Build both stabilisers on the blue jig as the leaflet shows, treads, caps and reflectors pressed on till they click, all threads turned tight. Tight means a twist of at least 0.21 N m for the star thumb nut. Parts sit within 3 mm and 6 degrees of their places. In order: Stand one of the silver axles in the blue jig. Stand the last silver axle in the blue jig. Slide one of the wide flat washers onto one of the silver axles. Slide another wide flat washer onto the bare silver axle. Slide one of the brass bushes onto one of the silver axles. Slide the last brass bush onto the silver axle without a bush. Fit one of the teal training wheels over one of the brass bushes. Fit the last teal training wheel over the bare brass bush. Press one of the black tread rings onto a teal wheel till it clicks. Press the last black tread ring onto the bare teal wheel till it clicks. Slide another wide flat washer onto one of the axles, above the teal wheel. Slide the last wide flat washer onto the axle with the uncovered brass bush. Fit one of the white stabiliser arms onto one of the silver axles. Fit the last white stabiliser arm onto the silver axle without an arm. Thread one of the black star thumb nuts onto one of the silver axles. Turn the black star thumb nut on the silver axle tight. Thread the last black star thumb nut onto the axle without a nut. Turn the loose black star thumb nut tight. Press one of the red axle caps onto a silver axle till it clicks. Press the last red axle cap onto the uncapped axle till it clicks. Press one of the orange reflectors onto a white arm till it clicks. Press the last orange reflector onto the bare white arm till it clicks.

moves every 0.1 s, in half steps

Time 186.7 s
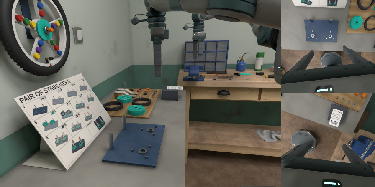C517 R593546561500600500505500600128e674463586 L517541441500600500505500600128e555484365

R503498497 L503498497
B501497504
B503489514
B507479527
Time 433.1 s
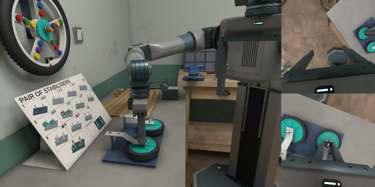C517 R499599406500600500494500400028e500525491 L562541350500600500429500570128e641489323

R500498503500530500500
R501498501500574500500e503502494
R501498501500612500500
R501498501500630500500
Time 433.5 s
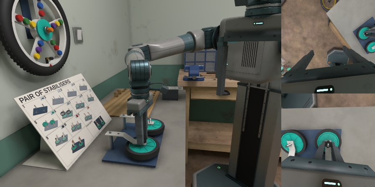C517 R499599406500600500452500412028e500526491 L562541350500600500429500570128e641489323

R503498503500634500500
R503498503500636500500e504512496
R503498503500638500500
R503498503499638499500
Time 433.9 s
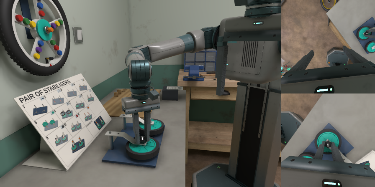C517 R498599406499600500403499474028e500528491 L562541351500600500429500570128e640489323

R503498503499638499500
R503498503499638499500e504514496
R503498503499638499500
R503498503499638499500
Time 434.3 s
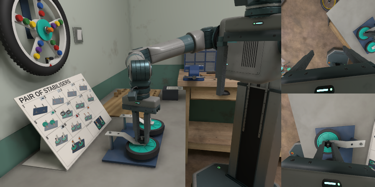C517 R498599406499600500410499544028e500530492 L562541351500600500429500570128e641489323

R503498503499638499500e505518494
R503498503499638499500
R503498503499638499500
R504498501499638499500e505516494
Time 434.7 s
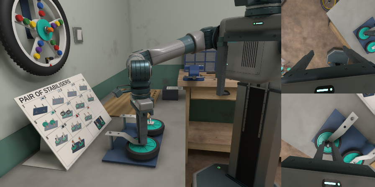C517 R498599406499600500471499596028e501533491 L562541351500600500429500570128e641489323

R504498501499620499500
R503498500499594499500
R503498500499570499500
R503498500499558499500
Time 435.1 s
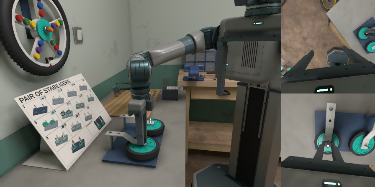C517 R498599406500600501535499594028e502535491 L562541351500600500429500570128e641490323

R503498500499550499500
R503498500497542500500
R503498500497528500500
R503498500497516500500
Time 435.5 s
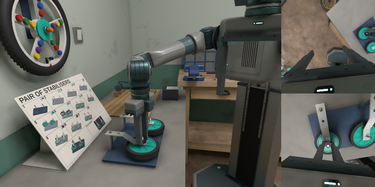C517 R498599406500600501555499584028e502536491 L562541351500600500429500570128e641490323

hold
hold
hold
R503498500497514500500
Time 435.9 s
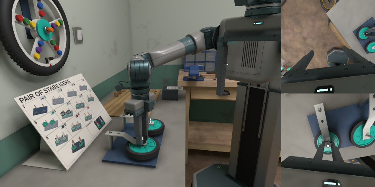C517 R498599406500600501557499582028e502537491 L562541351500600500429500570128e641490323

R503498500497524500500
R503498500497524500500
hold
hold
